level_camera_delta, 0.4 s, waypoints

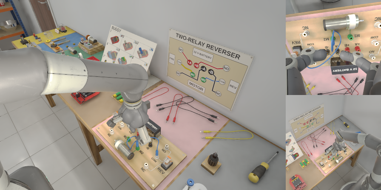R -47 597 441, 0 100 0, -55 0 84, 27, tips 0 -26 158, 30 122 159, 0 24 160, -30 125 157. Base. Camera 1553, -2 66 75, 100 3 0

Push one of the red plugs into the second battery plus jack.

R510440510500500500501t500500500i500503497r500499500 B501500500
